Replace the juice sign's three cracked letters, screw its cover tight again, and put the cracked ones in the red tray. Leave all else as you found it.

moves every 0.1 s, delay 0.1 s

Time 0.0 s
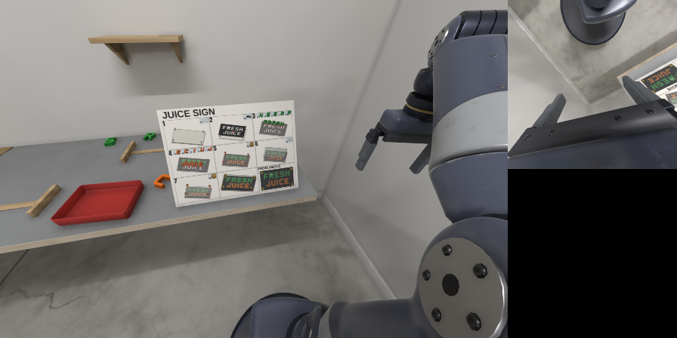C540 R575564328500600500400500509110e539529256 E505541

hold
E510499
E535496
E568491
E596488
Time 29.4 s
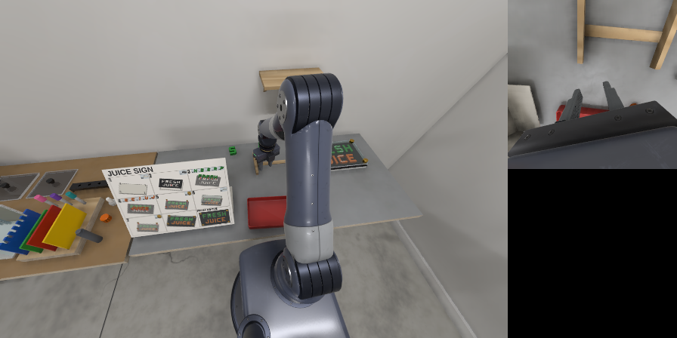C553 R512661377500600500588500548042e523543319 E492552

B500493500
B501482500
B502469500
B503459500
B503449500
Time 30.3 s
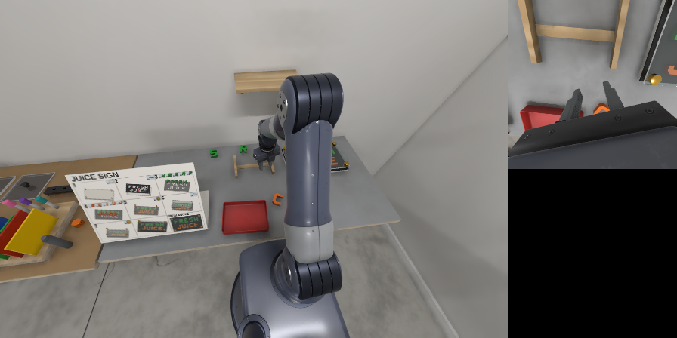C553 R518664377500600500589500546042e531545319 E492552

B503443499
B503450500
B503460500
B502470500
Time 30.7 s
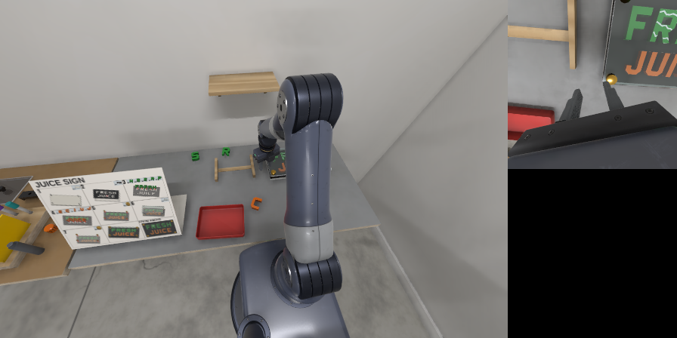C552 R515661378500600500588500547042e527543320 E492552

B501483500
hold
hold
hold
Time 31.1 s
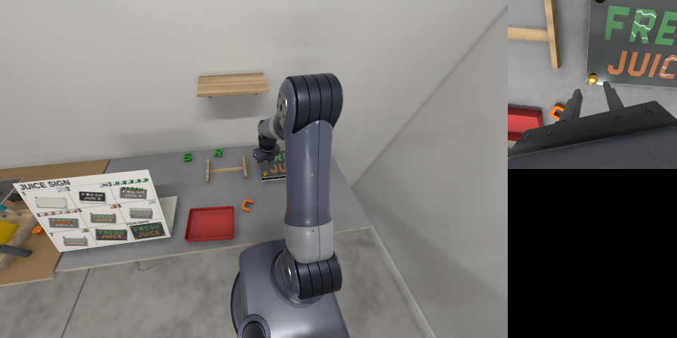C552 R512656377500600500589500546042e522538319 E492552

hold
hold
hold
R501504499
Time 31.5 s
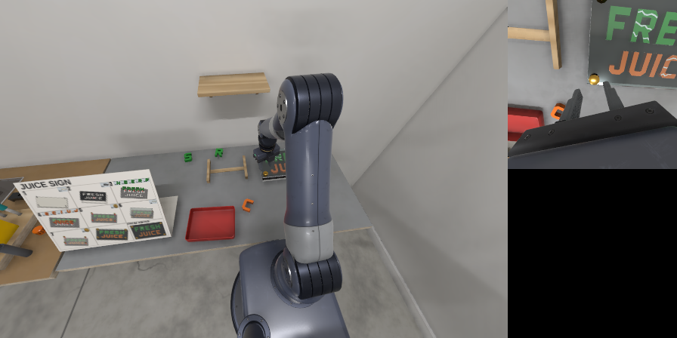C552 R513656377500600500589500546042e523538319 E492552

R502509499
R503514500
R504517500
R503515499
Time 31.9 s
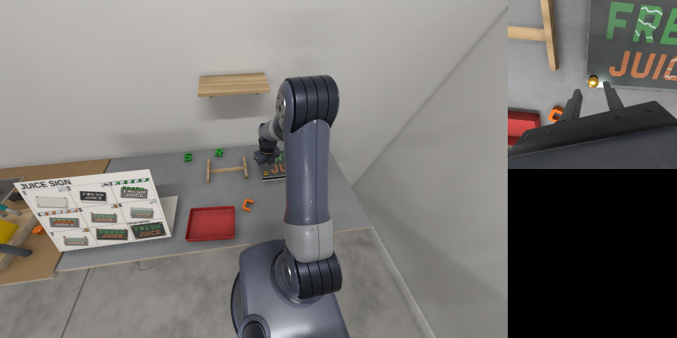C552 R514662378500600500589500546042e523541322 E492552

R502510499
R501504500
hold
hold
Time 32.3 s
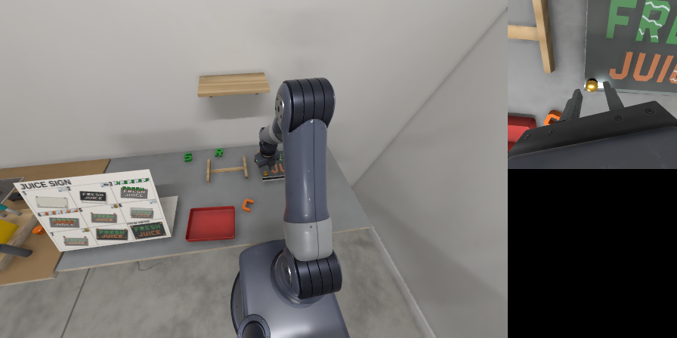C552 R514665378500600500589500546042e523542324 E492552

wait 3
R500506499500500500494
R500512499
R500513499
R501511499
R501507499
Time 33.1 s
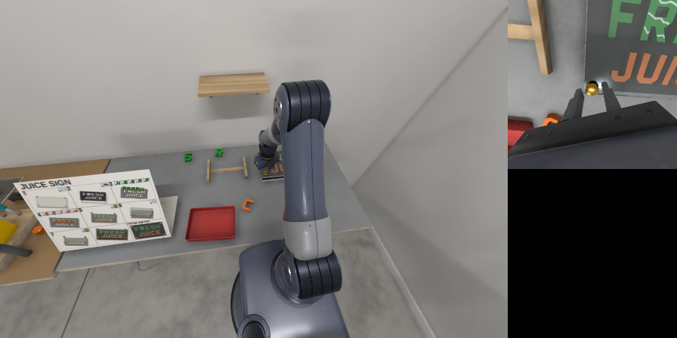C552 R514670378500600500589500546036e523545327 E492552

hold
R500499499
R500499499501500500482
hold
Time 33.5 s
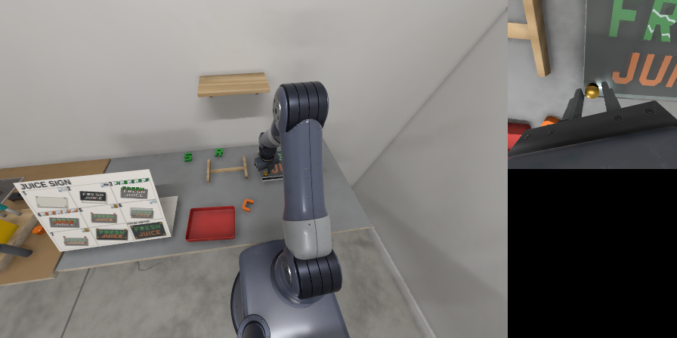C552 R514671377500600500589500546035e522545327 E492552

hold
hold
R501499499500496500500
R501499499500477500500
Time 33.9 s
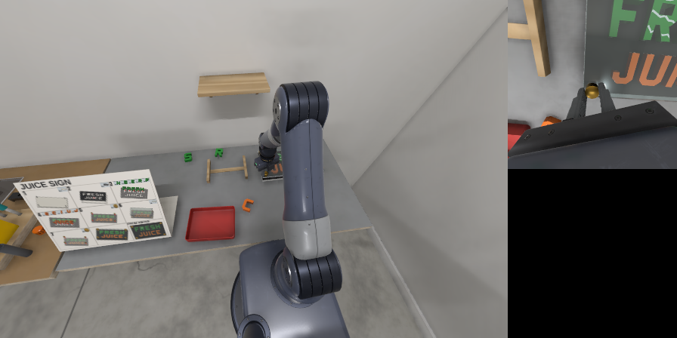C552 R514671378500600500588499547024e522545327 E492552

R501499499500457500490
R500499499499448500500
R500499499499446500500
R500499499500446500500
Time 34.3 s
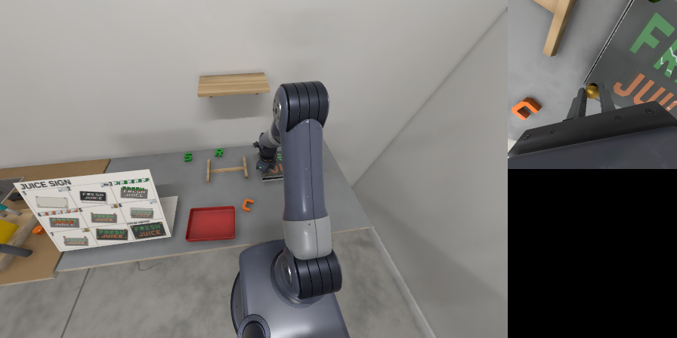C552 R514671378500600500543500590024e523545327 E492552

R500499499500446500500
R500499499500446500500
R500499498500447500500
R500499498500447500500
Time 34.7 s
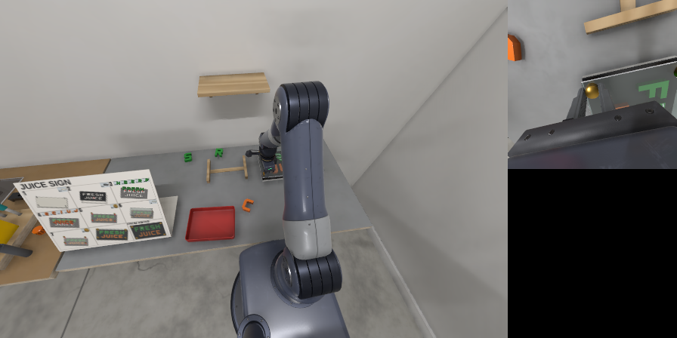C552 R514671378500600501463499593024e523545327 E492552

R500499498500446499500
R500499498500445499500
R501499498499446500500
R501499498499446499500
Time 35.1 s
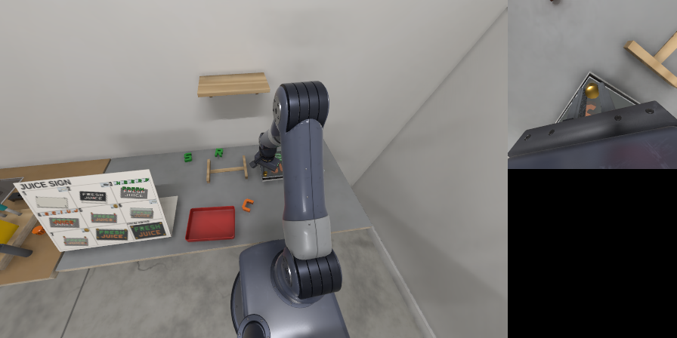C552 R514671378500600501407499536024e523545327 E492552

R501499498500446499500
R501499498500446499500
R501499498500446499500
R501499498500446499500
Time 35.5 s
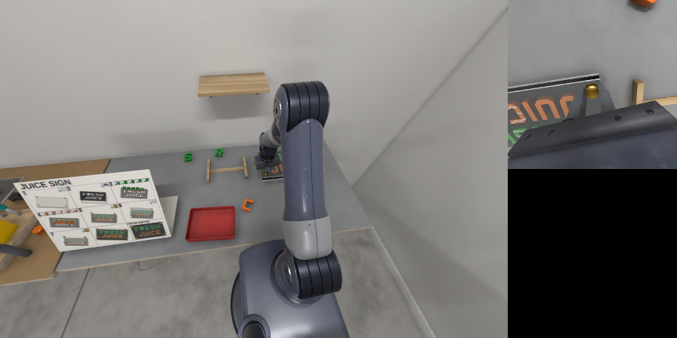C552 R514671378499600501410499457024e523545327 E492552

R501499498500446498500
R501499498500445498500
R501499498500446499500
R501499498501446500500
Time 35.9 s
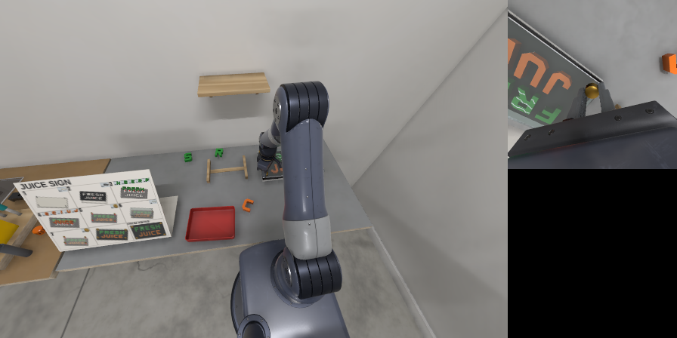C552 R514671378500600500470500405024e523545327 E492552

R501499498501446500500
R502499499500446499500
R502499499501446499500
R501499499500446500500
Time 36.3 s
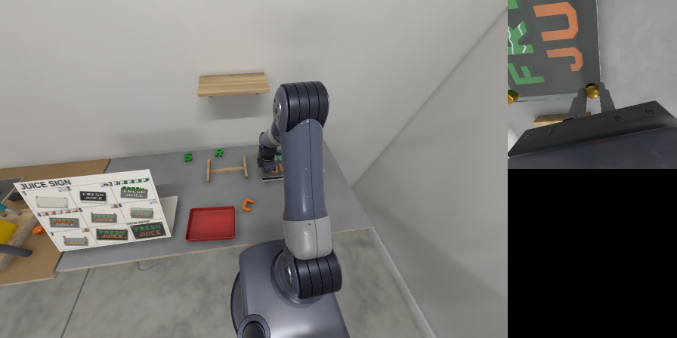C552 R514671377500600500549500413024e523545327 E492552

R501499499500445500500
R501499499500445500500
R501499499500450500515
R501499499500469500508
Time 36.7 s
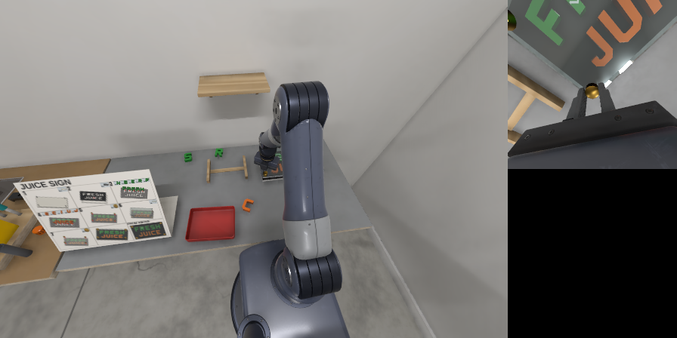C552 R514671378500600500597500477024e523545327 E492552

hold
hold
hold
hold
hold
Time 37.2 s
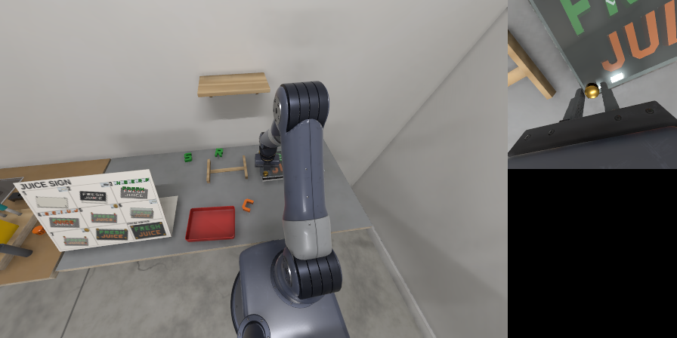C552 R514671377500600500600500495032e523545327 E492552

R501499499500523500500
R501499499500546500500
R500500499501555500500
R500500500501555500500
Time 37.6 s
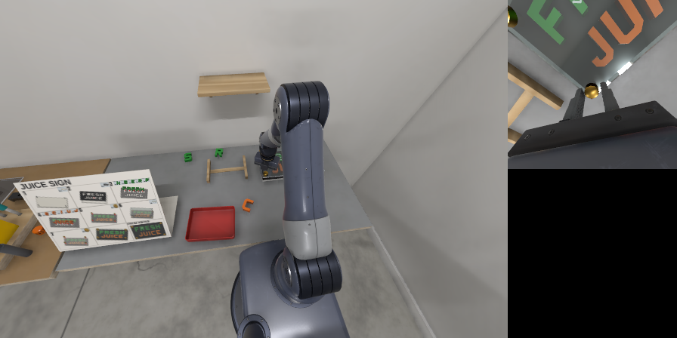C552 R514671377500600500582500443032e523545327 E492552

R500499499500555500500
R501499499500555500500
R501499499500556500500
R501500499500556501500
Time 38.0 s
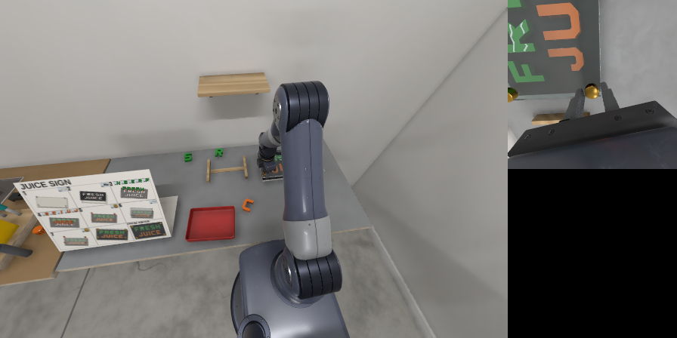C552 R514671377500600500513500401032e523545327 E492552

R500500499500555501500
R500499499500555500500
R500499499500554500500
R501499500500555500500
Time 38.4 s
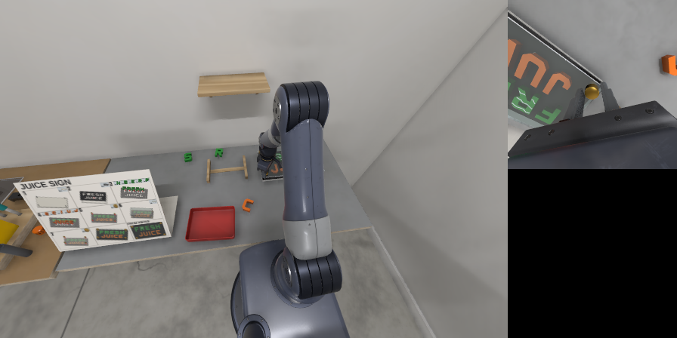C552 R514671377500600500435500424032e523545327 E492552

R501500500500555500500
R501500499500555500500
R500499499500554500500
R500499499500555501500
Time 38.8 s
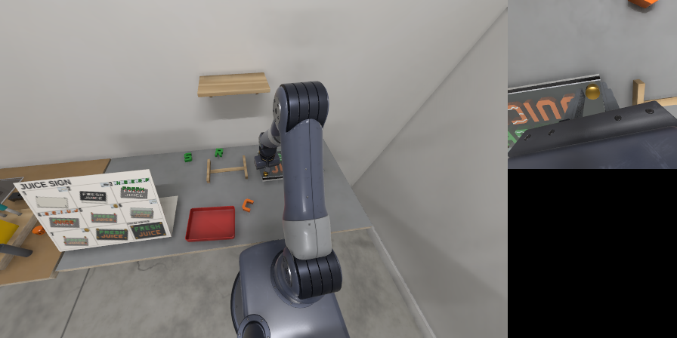C552 R514671377500600499400500498032e523545327 E492552

R500499500501555501500
R501499499501555500500
R501499499500555500500
R501500499500555500500
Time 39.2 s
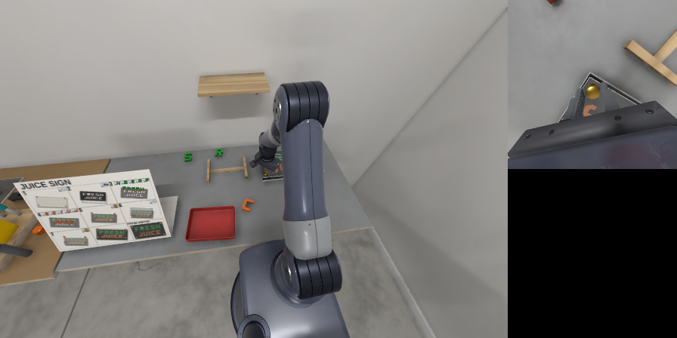C552 R514671377500600500431500573032e523545327 E492552

R501500499500555500500
R500499499500555500500
R500499500500555500500
R500499500501555500500
